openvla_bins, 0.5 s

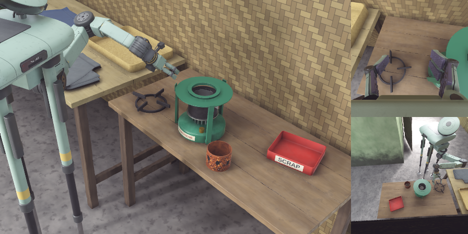R -41 -211 1922, 43 29 86, 77 37 -51, 96. Base. Camera 1901, 2 -82 -58

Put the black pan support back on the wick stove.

115 192 195 130 110 116 204 128 128 128
